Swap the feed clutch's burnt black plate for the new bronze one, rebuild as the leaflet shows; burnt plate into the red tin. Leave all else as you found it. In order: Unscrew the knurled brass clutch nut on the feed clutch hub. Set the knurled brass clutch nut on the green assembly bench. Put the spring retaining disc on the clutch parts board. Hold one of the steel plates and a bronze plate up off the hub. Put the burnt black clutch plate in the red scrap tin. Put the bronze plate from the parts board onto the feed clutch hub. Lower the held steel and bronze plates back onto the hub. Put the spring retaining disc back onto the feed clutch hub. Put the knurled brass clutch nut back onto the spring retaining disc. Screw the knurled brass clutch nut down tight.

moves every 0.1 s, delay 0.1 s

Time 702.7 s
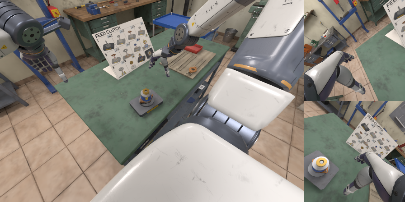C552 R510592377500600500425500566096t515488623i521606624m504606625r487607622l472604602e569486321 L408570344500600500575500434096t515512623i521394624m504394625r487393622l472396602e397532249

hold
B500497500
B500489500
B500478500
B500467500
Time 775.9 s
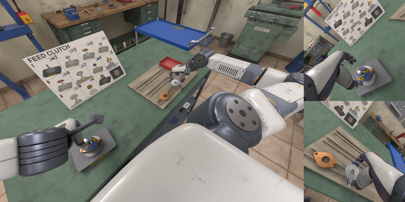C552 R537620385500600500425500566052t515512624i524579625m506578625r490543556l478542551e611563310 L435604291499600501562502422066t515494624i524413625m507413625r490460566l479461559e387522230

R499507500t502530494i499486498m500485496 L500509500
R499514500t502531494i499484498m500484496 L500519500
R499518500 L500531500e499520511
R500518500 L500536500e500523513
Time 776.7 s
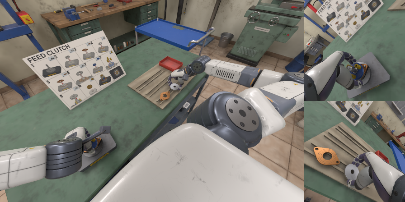C552 R537628385500600500425500566051t515512624i524578626m506577625r490543556l478542551e610563311 L435621291499600501562502421063t515492624i524414625m506414625r490460566l479461559e387534236

Rt500496500i500504500m500504500 Lt500495500i500505500m500505500
R500498500t500492500i500510500m500511500r500499502l500499501 Lt500501500i500501500m500505500
R500493500r500497503l500500503 L500500500t500495500i499502500m500502499
R500485500t500497500i500505500m500506500r500498506l500499504 Lt501483498i499507499m500506498r500500498l500500498
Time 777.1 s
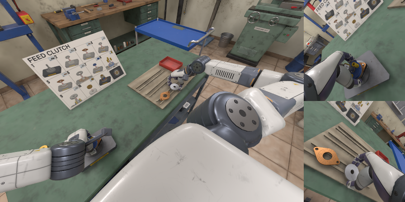C552 R537628385500600500425500566062t515507625i524584626m506583626r490543556l478542551e610563311 L435623291499600501562502422054t515489624i524419625m506419626r490460566l479461559e387536236

R500476499t500501500r500499504e502502495 Lt502472495i499513498m500511497r500500497
R500475499l501498504 Lt502471494i499514498m499513497l501500497
R500481500m500499500r500500502 Lt502470494i499516498m499515497r500500497
R500489501500499500500t500501500r500500502l501499503 Li498516498r500500497l501499498
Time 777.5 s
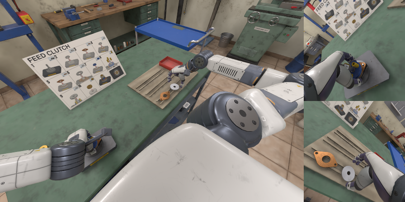C552 R537620385500600500425500566070t515504624i524589626m506589626r490540562l478540556e611563310 L435623291499600501562502422051t516486624i524420625m506420625r490460563l479461557e387536237

Rr500500502l500500502 Ll500500498
Rr500500502 Lr500500497l500500498
Rr500500502l500500501
Lr500499497l500499498
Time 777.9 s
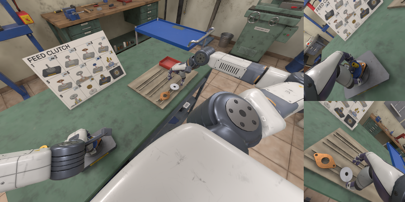C552 R537617385500600500424500565069t515505624i524589626m506588626r490540564l478539559e611563310 L435623291499600501562502422050t515486624i524421625m505421625r491460560l479461554e387536236

R499500500t500504500i500496500m500497500r500500501
R494499499 L500495500
R487499498500501500500t500502500i499500500m500499500 L500490500t501470494r499499499l500499499
R475498496t500511500i499496500m500494499r500500499l500500499 L499485500
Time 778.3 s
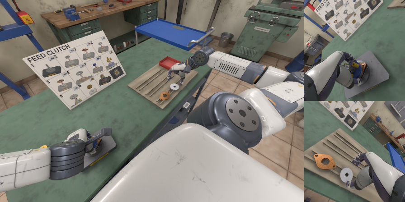C552 R536617385500600500424500566063t515508624i524585626m506586626r490540566l479539560e611562310 L435622291499600501562502422050t516486624i524421625m505420625r491459557l479460552e387536236

R464496493500501500500t500505500i500498500m500497499r499500500 L500481500
R455495491500502500500t501513499i500492500m500493499r500500498l500500498e487496527 L500475500t501470493m501514496r500499499l500499499e502481494
R449495488t500494500i500501500m500503501r500500501l501500501e482495532 L499471500e503477492
R447494486500502501500m500504501e479492535 L498465501e501474487
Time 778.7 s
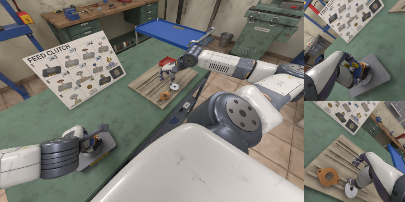C552 R520615382500600500426500567048t516518624i524581626m506580625r490540565l478539558e608561318 L435614291499600501562502422050t515486625i524421625m506420625r490458556l478458551e387531234

R447495483500502500500e475489537 L496464500e500475483
R447494481500502500500t500497500 L485472499e495482476
R448494478500502500500 L472484498e490491468
R449494475500502501500 L456494497e485499459
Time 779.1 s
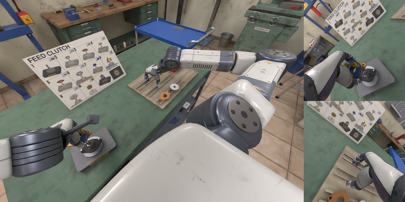C552 R498613375500600500428500569061t515509625i523584626m506585626r490540566l479539560e597557333 L431603291498600501562502421050t515486624i524421625m506420625r490458556l478458551e386522227

R450494473500502500500 L446499496e484503453
R452493470500502500500 L442501495e486506453
R454494467500503500500 L441502495e489507455
R457494465 L441501496e492507459
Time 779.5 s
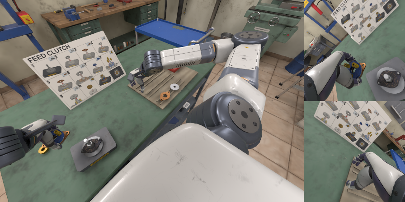C552 R479611364500600500430500571061t515509625i523584626m506585626r490540566l479539560e581549348 L410603290499600501562501422050t514486624i524421625m506420625r490458556l478458551e380523210

R458494463500502501500 L442500496e495506465
R461493460500502500500 L446500496e497506472
R463494458500503500500 L453501496e498505478
R466494456 L466500497e499505486
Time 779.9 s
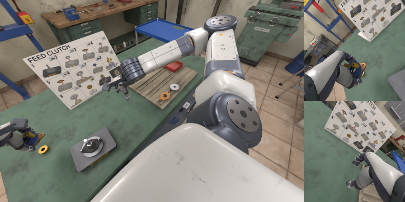C552 R462608348500600501432500574061t515509625i523584626m506585626r490540566l479539560e558542359 L387604288499600501562501421050t514486624i524421625m506420625r490458556l478458551e377526195

R469494454500502500500 L479499499e500501493
R472494452500502500500 L491498500
R474494451500502500500
R476495450500502500500 Lt503470493r500499500
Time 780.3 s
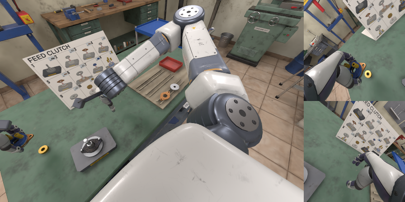C552 R449606329500600501435499576061t515509625i523584626m506585626r490540566l479539560e531537362 L379604288499600501562502421050t514486624i524421625m506420625r490458556l478458551e377527192

R478496449500502500500e434494485
R480497447500502500500e435495480
R483498447499502500500e439497475
R487499451
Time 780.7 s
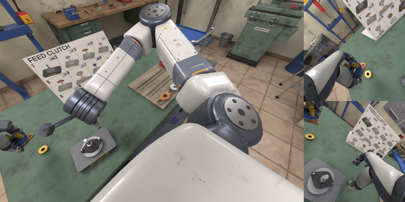C552 R440604308500600501437499578061t515509625i523584626m506585626r490540566l479539560e504534356 L379604288499600501562502422050t515486624i524421625m506420625r490457556l478458551e377526192

R490499457500501500500
R493500469500501500500
R496500481
R499500492
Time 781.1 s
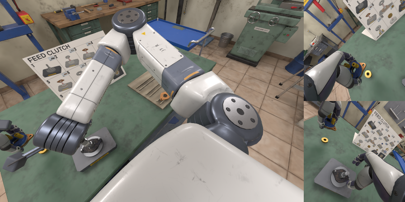C552 R436604293500600501438499579061t515509625i523584626m506585626r490540566l479539560e485535347 L379604288499600501562502422050t515486624i524421625m506420625r490457556l478458551e377526192

R501500497
R501500500500500500500
hold
R500500500
R500503500
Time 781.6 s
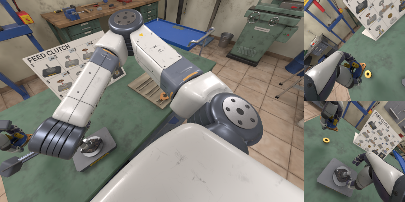C552 R435604292500600501438499579061t515509625i523584626m506585626r490540566l479539560e483535345 L379604288499600501562502422050t515486624i524421625m506420625r490457556l478458551e377527192

R500509500 Lt504470493m499514497
R501520500
R500531500e493517497
R500536500e492520496
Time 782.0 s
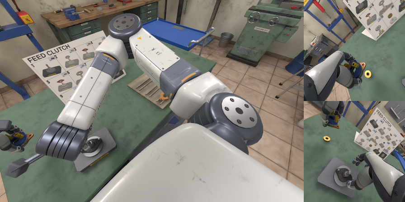C552 R435610292500600501438499579061t515509625i523584626m506585626r490540566l479539560e482538345 L379604288499600501562502422050t516486625i524420625m505420625r490457556l478458551e377527192

R500533500501500501500e493520497
R501527500e495516498
R501519500
R501510500 Lt501471493
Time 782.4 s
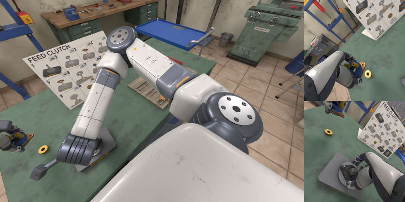C552 R435623292499600501438498579061t515509625i523584626m506585626r490540566l479539560e480546344 L379604288499600501562502422050t516486625i524420625m505420625r490457556l478458551e377527192

R500504499
hold
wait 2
Rt501505500i500496500m500495500
hold
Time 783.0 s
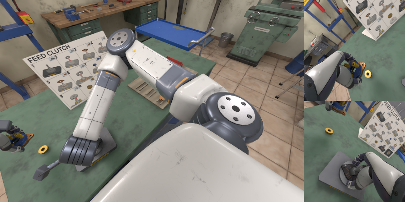C552 R435624292499600501438499579061t514509625i523584626m506585626r490540566l479539560e479547344 L379604288499600501562502422050t516486624i524420625m505420625r490457556l478458551e377527192

Ri500496500m500495500
Rt500505500i500495500m500494500
Rt501500500 Lt500471493m501514496
Rt501505500i500499500m500498499r500500499l500500499
R501500500t501512499i500497499m500496498r500500497l500500497
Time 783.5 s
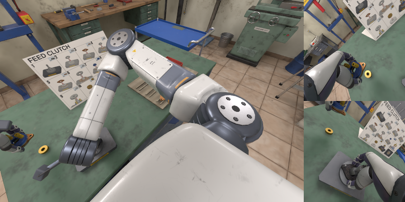C552 R435624292499600501438499579055t515510625i524579626m506579626r490540566l479539560e479547344 L379604288499600501562502422050t516486624i524421625m506420625r490457556l478458551e377527192

Rt501517498i500495499m500495498
Rr500500497l501500497
Rt501516498i499492499m500492498r500500497l501501497
Rr500500497
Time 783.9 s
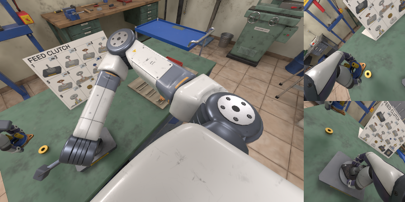C552 R435624292499600501438499579052t515512624i524580625m506579625r490540563l479539557e479547344 L379604288499600501562502422050t514486624i524421625m506420625r490457556l478458551e377527192

Rr500500497l500500498
Rm500492499r500500497l500500498
hold
Rr500501498l500501498 Lt503471494m500514497
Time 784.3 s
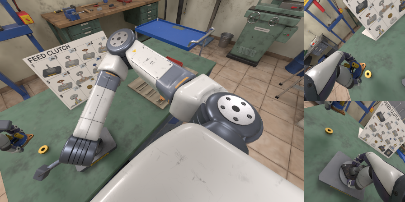C552 R435624292499600501438499579052t515512624i524579625m506579625r490540559l479540554e479547344 L379604288499600501562502422050t514486624i524421625m506420625r490457556l478458551e377527192

R500499500
hold
Rr500501499l500501499
hold
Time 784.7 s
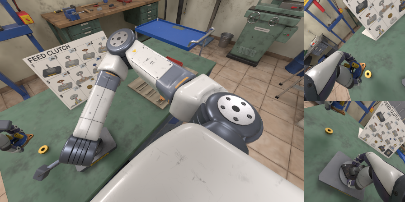C552 R435624292499600501438498579052t515512624i524579625m506579625r490541557l478541552e479547344 L379604288499600501562502422051t514486624i524421625m507420626r490457556l478458551e377527192

hold
R500496500r499501499
R500491500
R500484500 Lt504470493
R501477500
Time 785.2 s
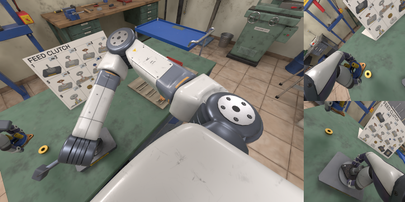C552 R435623292499600501438498579052t515512624i524579625m506579625r490542556l478542551e479546344 L379604288499600501562502422051t514486624i524421625m507420626r490457556l478458551e377527192

R501466500e506478502
R501458500e508472502
R501460503e511474504
R504468509500501500500e516480508
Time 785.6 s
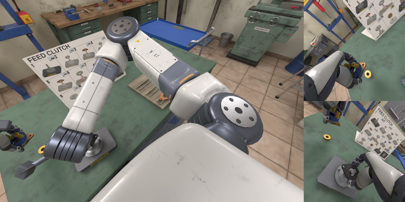C552 R435610292499600501439498579052t515512624i524579625m506579625r490542556l478542551e482538345 L379604288499600501562502422051t516486624i524421625m507420626r490457556l478458551e377527192

R508482522500503500500e524489514
R512494535500504500500e534496520
R517502546499505500500e546500525
R520504552499506500500
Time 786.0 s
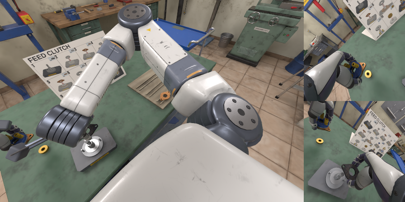C552 R438601300499600501441498581052t515512624i524579625m506579625r490542556l478542551e492533350 L379604288499600501562502422051t516486624i524421625m507420626r490457556l478458551e377527192

R522504554500506500500
R522504553501506500500
R523504553501506500500e558505514
R524504552500506500500e558504509
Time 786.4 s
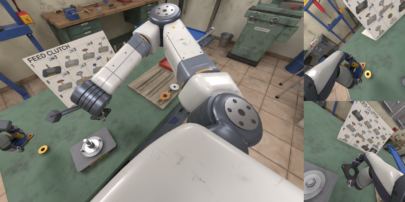C552 R447603321499600501448499585052t515512624i524579625m506579625r490542556l478542551e514535360 L379604288499600501562502422051t516486624i524421625m507420626r490457556l478458551e377527191

R525504551500506500500e557506505
R526504551500507500500e554509501
R527504552500507500500e554508498
R527503551500506500500
